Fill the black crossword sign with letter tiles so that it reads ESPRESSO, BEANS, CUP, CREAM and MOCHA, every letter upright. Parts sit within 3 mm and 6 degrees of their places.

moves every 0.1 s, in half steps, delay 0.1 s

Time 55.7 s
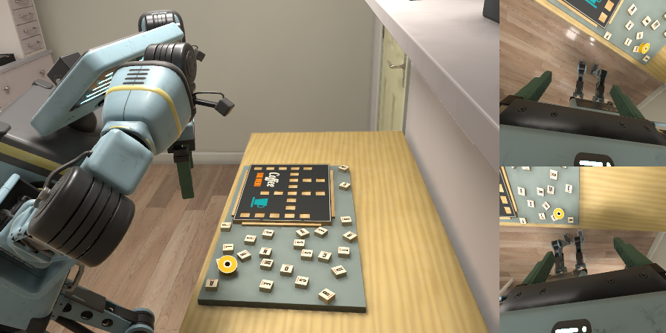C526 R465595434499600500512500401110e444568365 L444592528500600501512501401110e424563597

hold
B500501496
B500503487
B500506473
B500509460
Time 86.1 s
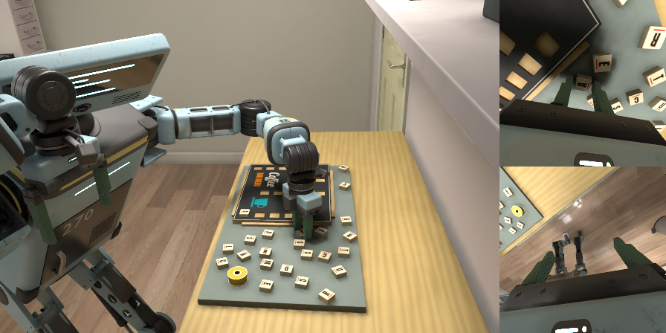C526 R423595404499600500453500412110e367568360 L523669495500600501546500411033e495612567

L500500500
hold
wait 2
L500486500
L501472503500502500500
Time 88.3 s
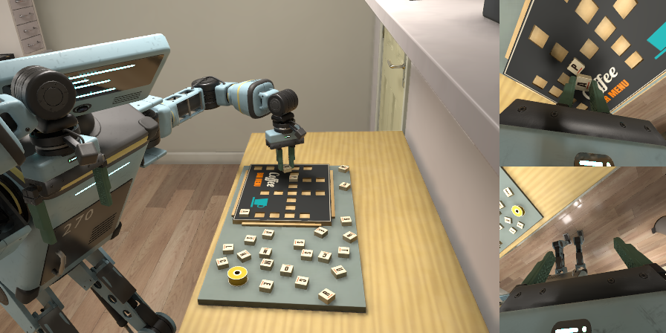C526 R423595404499600500452500412110e367568360 L517658575500600500403500477026e454605618

L496512566501546498500
L497516542503530499500
L500516522503516499500
L501514509500506500500
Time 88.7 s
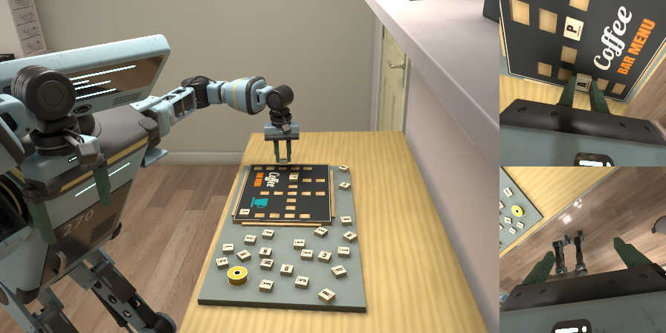C526 R423595404499600500452500412110e367568360 L516661590500600500401500512026e446606622

L501512503
L500508500500500500500
L500504500
L501504498
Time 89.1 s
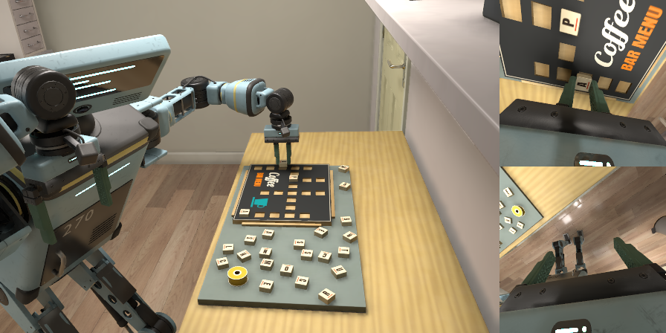C526 R424595404499600500452500412110e367568360 L516663591500600500401500515026e445606622

hold
L500500500
hold
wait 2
L497502503503500503500
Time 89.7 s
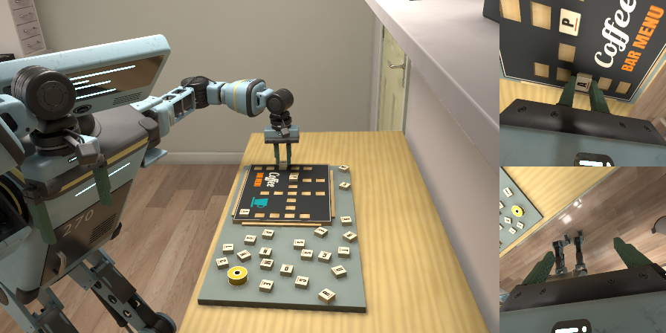C526 R424595404499600500452500412110e367568360 L516664591500600500401500515026e446606622

L494502504505498504500
L495504502
L497508501
L500510500
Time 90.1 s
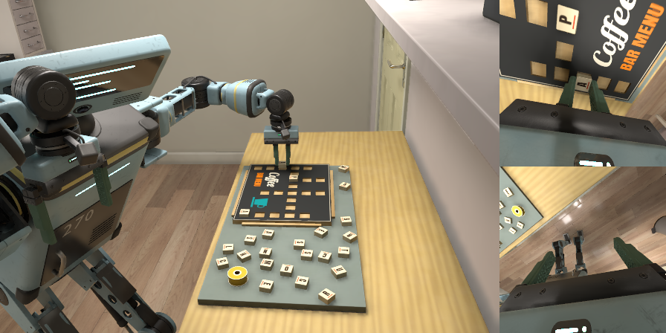C526 R424595404499600500452500412110e367568360 L515664591498600502401498514026e446606622

L500508500
L500508500
L500508500500500500510
L500504500500500500507
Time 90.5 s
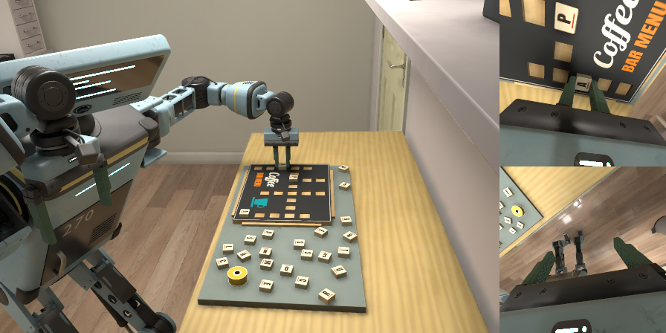C526 R424595404499600500452500412110e367568360 L515666591498600502401498514026e446606622

hold
L500500500
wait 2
L500488500
L499476497
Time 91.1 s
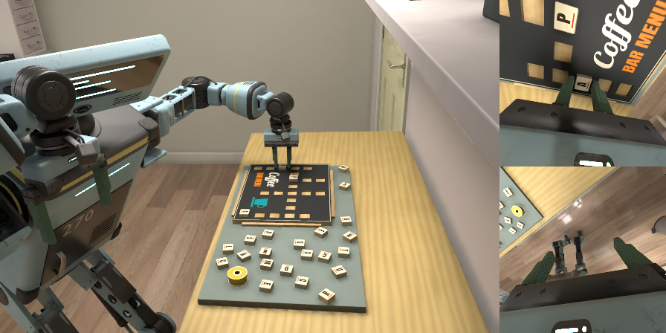C526 R424595404499600500452500412110e367568360 L515666591498600502401498514033e446606622

L497472488
L495476472500502500503
L492480442
L488486417500504500500
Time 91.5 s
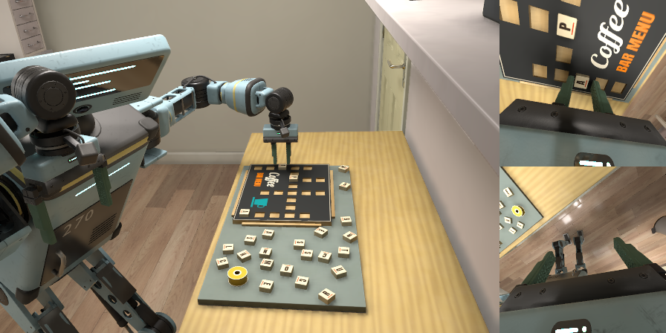C526 R423595404499600500452500412110e367568360 L514661587498600502401498515036e448605621

L484492395499504502500
L480496383499504502500
L481498377498506499500
L481500377498506499500
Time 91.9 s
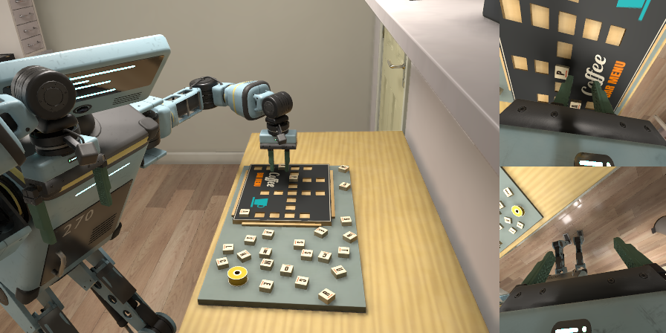C526 R423595404499600500452500412110e367568360 L512659567498600502401498517036e455606617

L480500378497506501500
L478500378e575502441
L480500378499504502500e575500432
L481498377498506499500e575498421
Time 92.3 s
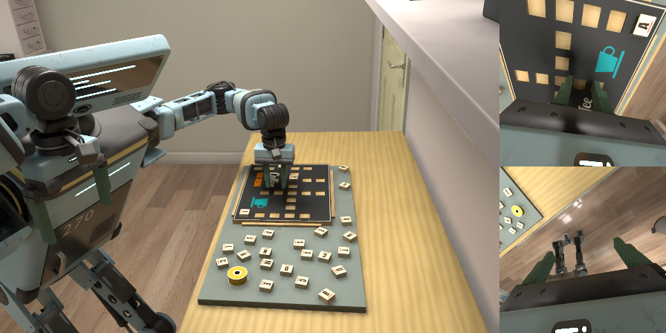C526 R424595404499600500453500412110e367568360 L507659537499600502402499521036e475607602

L481502377498506499500e572502413
L482500379498506499500e565502408
L480500378497506501500
L482500379
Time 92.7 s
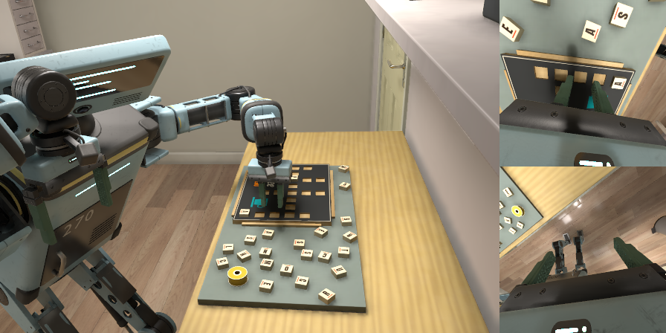C526 R424595404499600500452500412110e367568360 L504659510500600501403499526036e490608582

L482502384500504500500
L483506393498506499500
L486510411e520500417
L490514433498504499500
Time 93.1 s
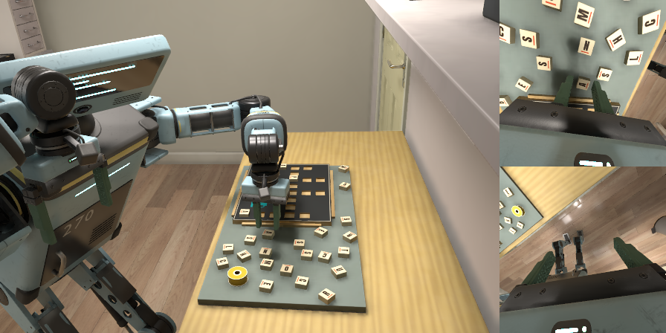C526 R424595404499600500452500412110e367568360 L500660488500600501404499529036e496609564

L494514454
L495518472
L498512488
L501506498
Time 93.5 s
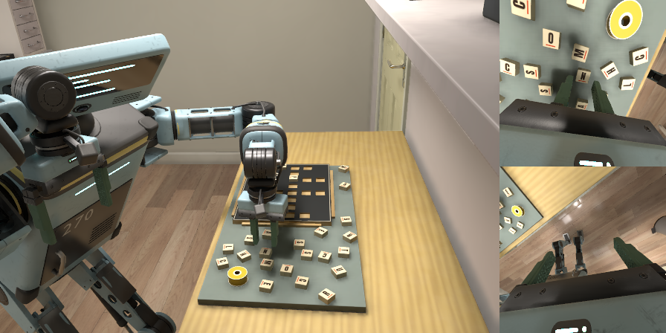C526 R424595404499600500453500412110e367568360 L499663477500600500405500530036e498610554

L500502500
L500502500
hold
hold
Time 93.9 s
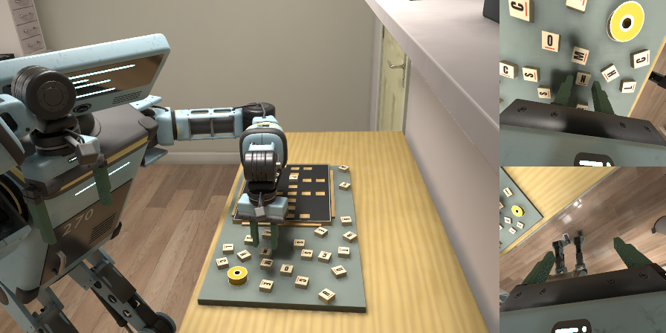C526 R424595404499600500452500412110e367568360 L499664476500600500405500530036e498611553

hold
L499512502
L499522502
L500522500
L500516500
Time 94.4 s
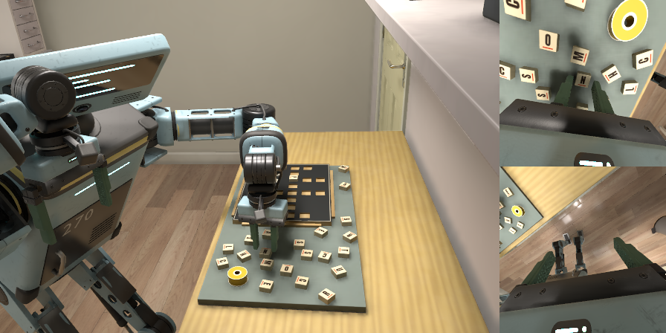C526 R423595404499600500452500412110e367568360 L499666477500600500405500530036e498612554

L500510500
L500506500
hold
hold
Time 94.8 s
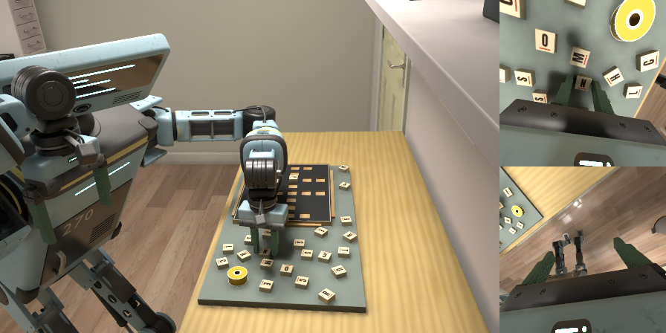C526 R423595404499600500452500412110e367568360 L499669477500600500405500530036e498613554

L500500500500500500464
hold
hold
hold
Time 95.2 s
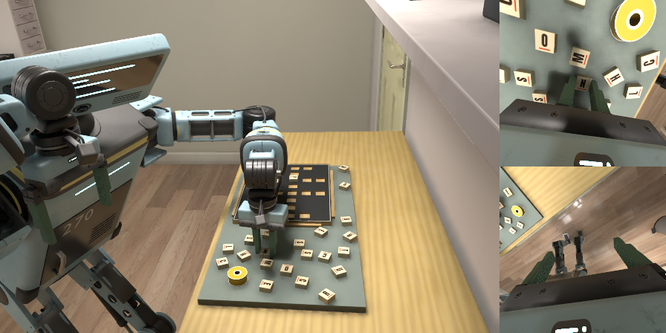C526 R424595404499600500452500412110e367568360 L499669477500600500405500530026e498613554

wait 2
L500486500
L499472502
L501466513500494500500
L503468529500488500500
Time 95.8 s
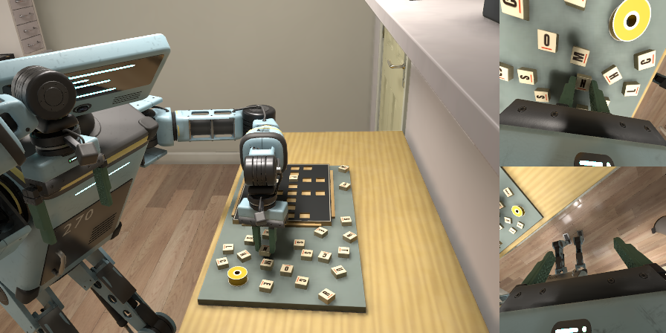C526 R424595404499600500452500412110e367568360 L499666477500600500405500530026e498612554

L504472558502476501500
L506476583501464503500e484484578
L507482605499454502500e472486601
L506490618500450500500e459492617
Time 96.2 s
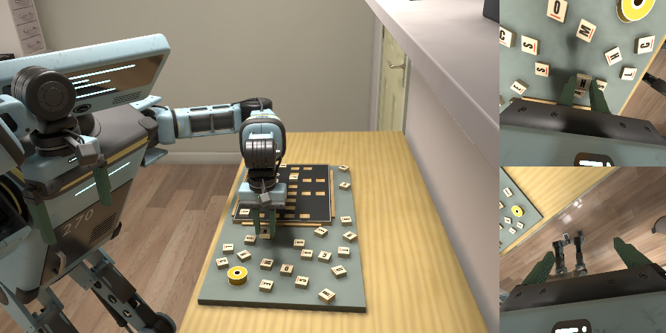C526 R424595404499600500452500412110e367568360 L500659491500600500400500509026e494608571

L508494625502448501500e448494617
L508498625502448501500
L508500623502446501500
L508500623500446500500
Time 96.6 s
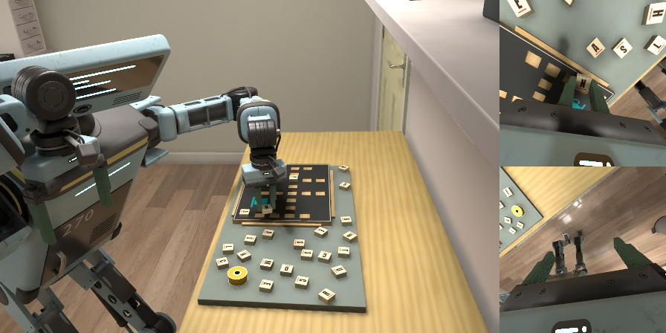C526 R424595404499600500452500412110e367568360 L501658515500600500403500475026e485608590

L508500623500448500500
L508500623502448501500
L509500621502448501500
L510500624500446500500
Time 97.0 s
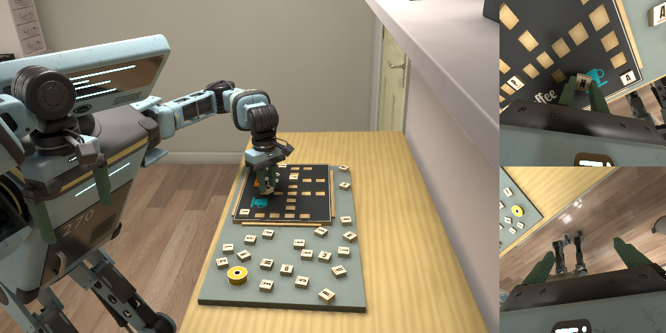C526 R423595404499600500452500412110e367568360 L502658542500600500421500439026e466607610

L510500624500446500500
L510500624502448501500e420496540
L509500617502450501500e428502530
L508500608500454500500e441502521
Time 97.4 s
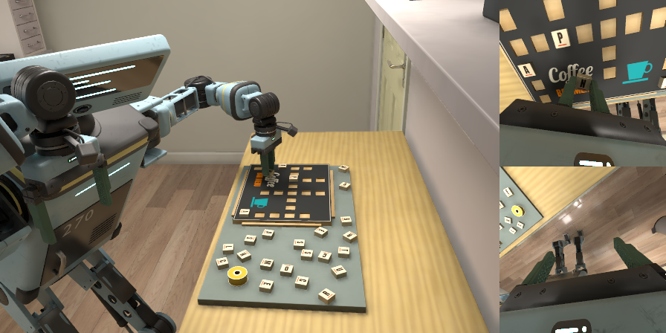C526 R423595404499600500452500412110e367568360 L503658569500600500452500413026e447605621

L507506590500462500500
L504512571500470500500
L504514547502480501500
L503514528502488501500
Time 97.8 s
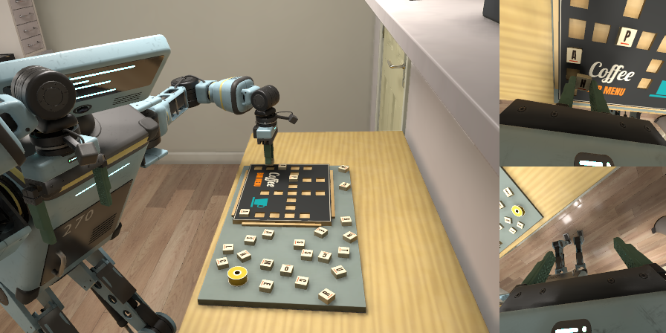C526 R423595404499600500452500412110e367568360 L504659589500600499479499402026e436605625

L502516512501494498500
L500514504
L500510500500500500500
L500506500
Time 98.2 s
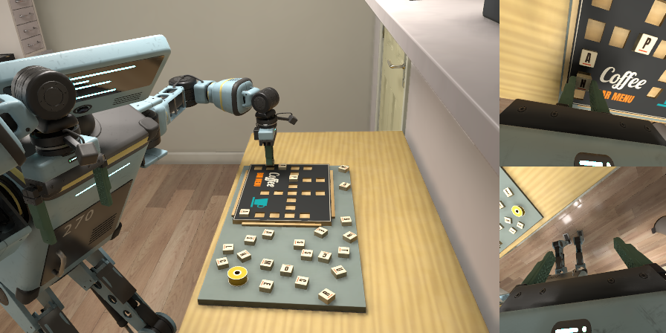C526 R424595404499600500452500412110e367568360 L505663593500600500485500401026e435605625

L501504498
hold
hold
L500500500
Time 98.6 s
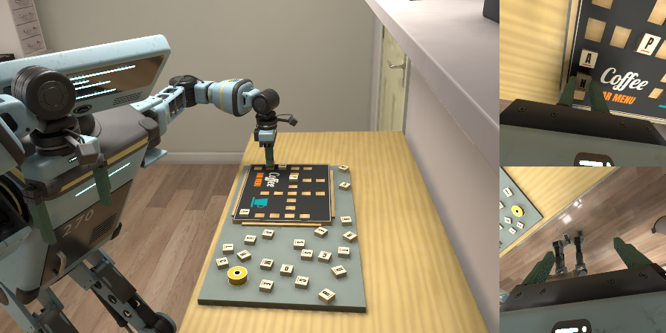C526 R424595404499600500452500412110e367568360 L505664593500600500485500401026e435605625

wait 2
L500504500
L500506500501500498500
L498508499
L498510499
L500512500
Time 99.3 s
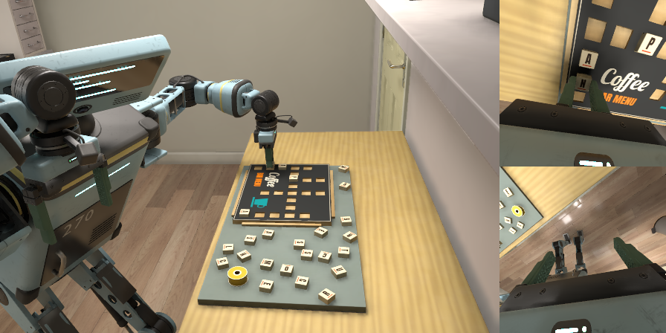C526 R424595404499600500452500412110e367568360 L504665593501600501485501401026e435605625

L500510500500500500510
L500506500500500500507
hold
hold
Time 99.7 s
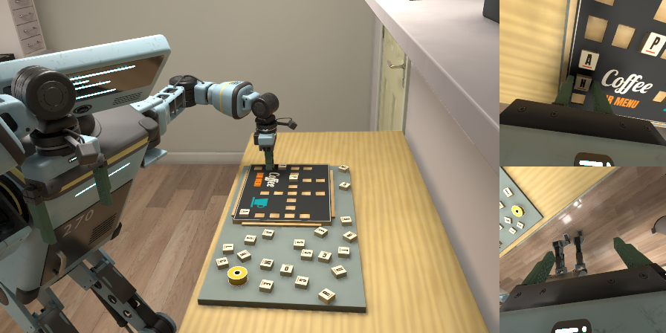C526 R424595404499600500452500412110e367568360 L505667593501600501485501401034e435605625

hold
hold
L500486500
L499474497
L495474487500504500500e503506499
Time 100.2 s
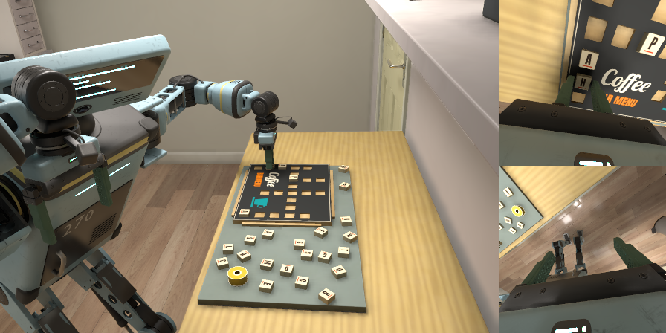C526 R424595404499600500452500412110e367568360 L505665593501600501485501401033e435605625

L491478470500508500503e504510500
L485482439500516500500
L476484409500524500500
L466490386499532502500
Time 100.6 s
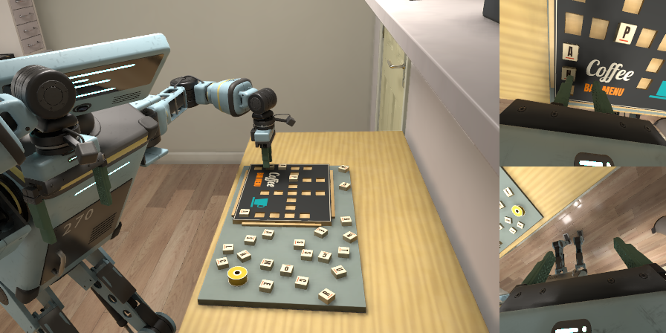C526 R423595404499600500452500412110e367568360 L501660580501600501474501404036e438605624

L465494374499534502500
L462498369499536502500
L462500369499536502500
L463500367500536500500
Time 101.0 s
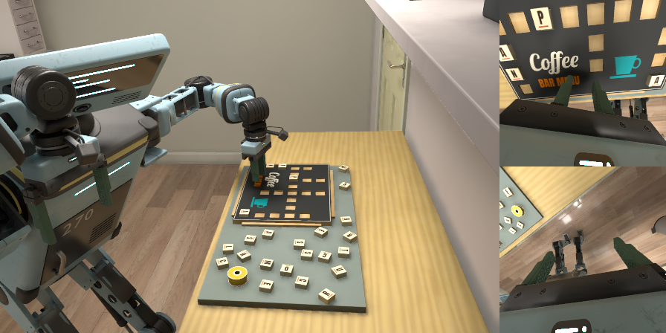C526 R423595404499600500452500412110e367568360 L495659556500600501452501412036e449605620

L462500369500536500500
L462500369499536502500e609510412
L464500370499536502500e605504401
L464500370497536501500e597500385
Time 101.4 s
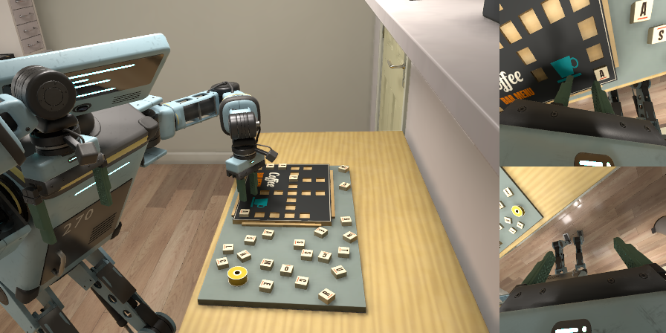C526 R424595404499600500452500412110e367568360 L487659527500600501430501429036e472607605

L462500369497536501500e587502367
L463500367499536502500e576504356
L464500370499536502500e559502356
L466502375498534499500
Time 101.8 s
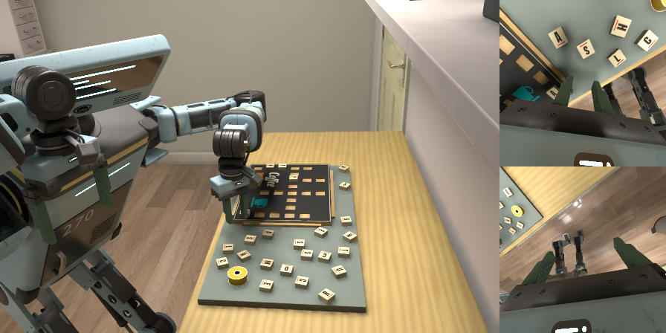C526 R424595404499600500452500412110e367568360 L480659498500600501413500450036e492608577

L467506384498532499500
L472512403498526499500
L479514426497520501500
L488516451499514502500
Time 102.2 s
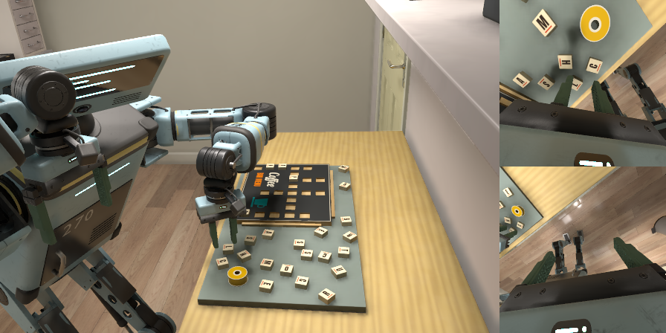C526 R423595404499600500452500412110e367568360 L474661474500600500405500470036e499609549

L494516469500508500500
L497512486
L499506497
L500504500
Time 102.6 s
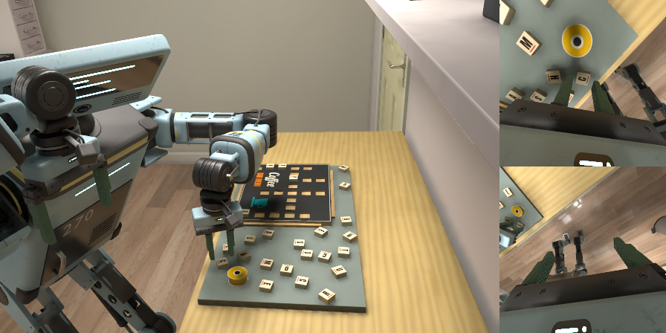C526 R424595404499600500453500412110e367568360 L472663468500600501403500475036e499611540

hold
hold
hold
L500512500e501500503
L500522500e500502500
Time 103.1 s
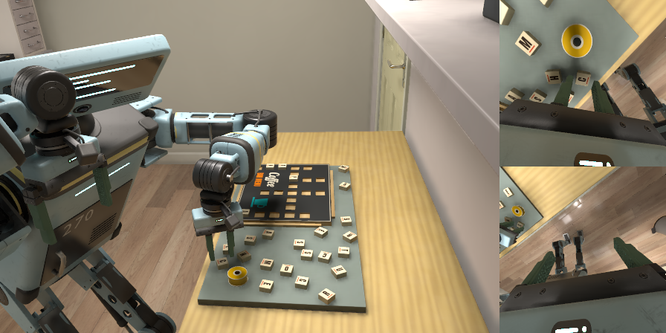C526 R424595404499600500452500412110e367568360 L472664468500600500403500475036e499612540

L500522500e500510504
L500518500e499510502
hold
L500504500
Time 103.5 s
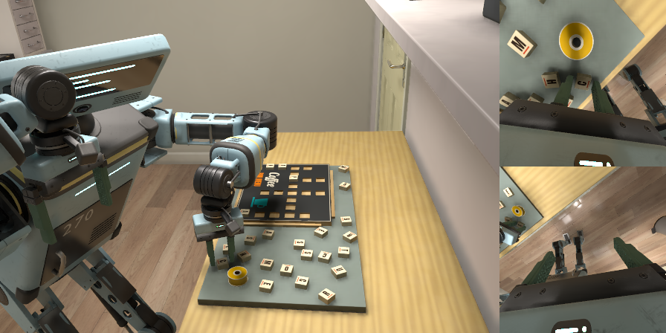C526 R424595404499600500453500412110e367568360 L472668468500600500403500475036e499613541

L500502500500500500464
hold
hold
L500500500
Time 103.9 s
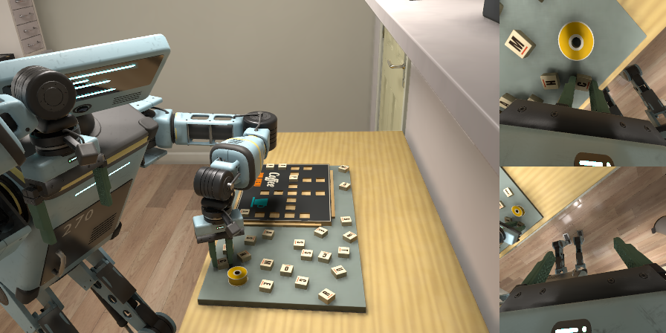C526 R424595404499600500452500412110e367568360 L472669468500600500403500475026e498613541

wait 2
L500486500
L501472503
L507468509500502500500
L517470522500506500500
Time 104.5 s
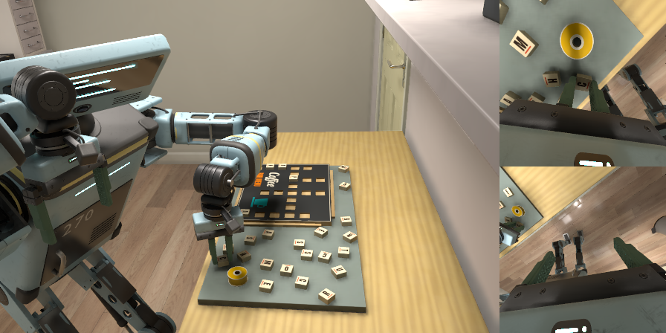C526 R424595404499600500452500412110e367568360 L473665469500600500403500475026e499611542

L532472546500510500500
L545476567500516500500
L558482583500520500500
L565486593500522500500e481488611
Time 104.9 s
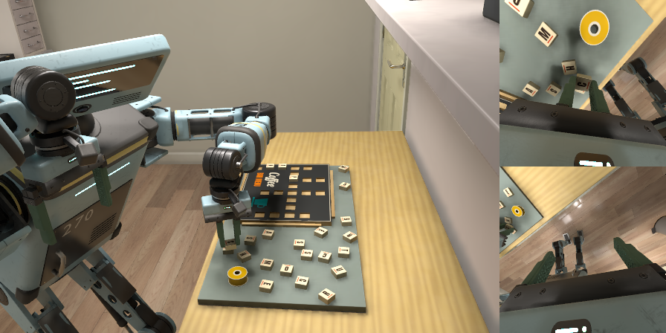C526 R424595404499600500452500412110e367568360 L479660478500600500402500482026e498609552

L569490597501522498500e473488615
L569494597501524498500
L565498593501522498500
L559504586501520498500
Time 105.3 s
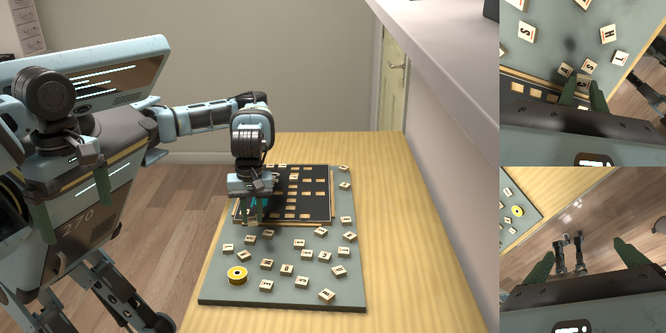C526 R424595404499600500452500412110e367568360 L493658499499600500400499499026e493608576

L550510571501518498500
L540514554501514498500
L528516536501508498500
L517516522500506500500
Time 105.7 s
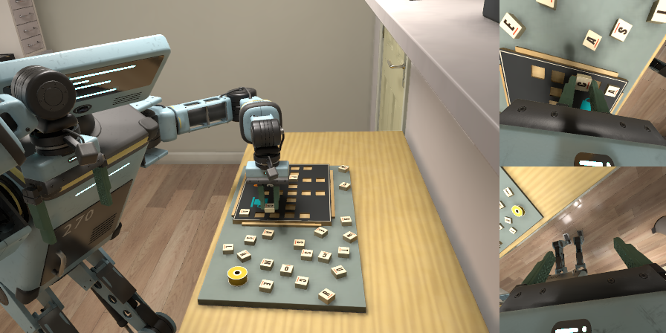C526 R424595404499600500452500412110e367568360 L504660516500600500401500513026e485609591

L507516509
L501514503
L500510500
L500506500
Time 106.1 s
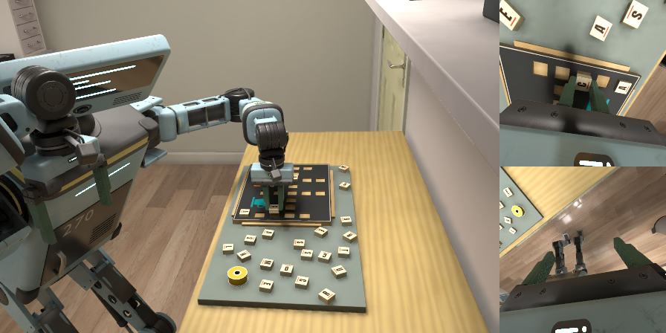C526 R424595404499600500452500412110e367568360 L506663518500600500401500515026e484610592

hold
L500502500
hold
hold
hold
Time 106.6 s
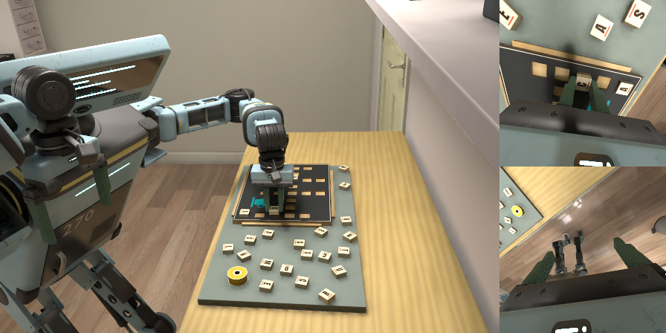C526 R424595404499600500452500412110e367568360 L506664518500600500401500515026e484610592

L498504499499498502500
L498508499
L500510500499498502500
L500510500
L500510500e501496498
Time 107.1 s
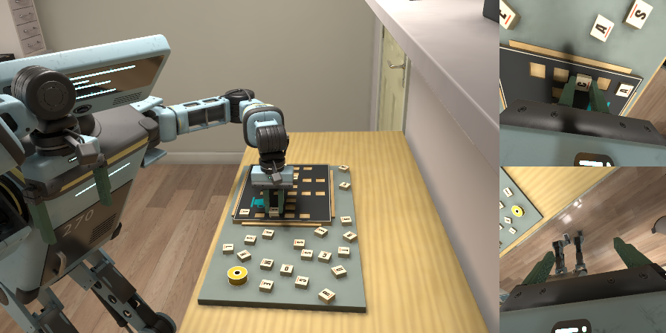C526 R424595404499600500452500412110e367568360 L506665518499600500401499514026e484611592

L500510500500500500510
L500504500500500500507
hold
hold
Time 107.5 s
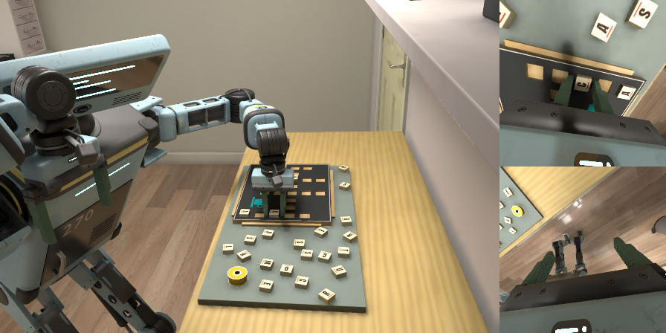C526 R424595404499600500452500412110e367568360 L506667518498600500401498514035e484610592

hold
hold
L500488500
L499476497500502500500
L497472488500504500500
